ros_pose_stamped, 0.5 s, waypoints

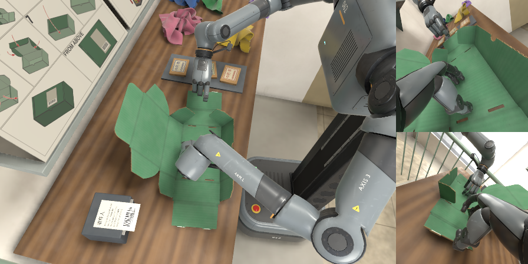R 466 -99 72, 2 11 -99, 5 99 11, 28, tips 17 17 109, 27 80 112, 6 44 75, -13 41 67. L 468 170 19, 1 0 -100, -18 98 0, 60, tips 16 -10 123, 27 -86 125, 6 -86 124, -16 -87 121. Base. Camera 426 580 808, 5 -56 -83, -99 -11 2
right_pose: {position: {x: 0.4660, y: -0.0994, z: 0.0725}, orientation: {x: 0.024, y: 0.998, z: 0.054, w: 0.010}}
right_gripper: {position: 0.0282}
right_thumb: {thumb_x: 0.0173, thumb_y: 0.0173, thumb_z: 0.1087}
right_index: {index_x: 0.0270, index_y: 0.0801, index_z: 0.1116}
right_middle: {middle_x: 0.0056, middle_y: 0.0437, middle_z: 0.0748}
right_ring: {ring_x: -0.0131, ring_y: 0.0405, ring_z: 0.0666}
left_pose: {position: {x: 0.4681, y: 0.1698, z: 0.0187}, orientation: {x: -0.090, y: 0.996, z: -0.001, w: 0.005}}
left_gripper: {position: 0.0597}
left_thumb: {thumb_x: 0.0165, thumb_y: -0.0097, thumb_z: 0.1234}
left_index: {index_x: 0.0272, index_y: -0.0863, index_z: 0.1249}
left_middle: {middle_x: 0.0056, middle_y: -0.0855, middle_z: 0.1244}
left_ring: {ring_x: -0.0161, ring_y: -0.0866, ring_z: 0.1210}
base: {forward: 0.0000, left: 0.0000, turn_left: 0.000}

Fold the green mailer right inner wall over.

right_pose: {position: {x: 0.4696, y: -0.1260, z: 0.0113}, orientation: {x: 0.024, y: 0.998, z: 0.055, w: 0.007}}
right_gripper: {position: 0.0271}
right_thumb: {thumb_x: 0.0173, thumb_y: 0.0163, thumb_z: 0.1086}
right_index: {index_x: 0.0269, index_y: 0.0761, index_z: 0.1102}
right_middle: {middle_x: 0.0056, middle_y: 0.0437, middle_z: 0.0751}
right_ring: {ring_x: -0.0132, ring_y: 0.0404, ring_z: 0.0665}
left_pose: {position: {x: 0.4659, y: 0.1722, z: 0.0025}, orientation: {x: -0.092, y: 0.996, z: 0.006, w: -0.002}}
left_gripper: {position: 0.0598}
left_thumb: {thumb_x: 0.0184, thumb_y: -0.0103, thumb_z: 0.1238}
left_index: {index_x: 0.0271, index_y: -0.0857, index_z: 0.1249}
left_middle: {middle_x: 0.0056, middle_y: -0.0866, middle_z: 0.1255}
left_ring: {ring_x: -0.0166, ring_y: -0.0864, ring_z: 0.1210}
base: {forward: 0.0000, left: 0.0000, turn_left: -0.001}
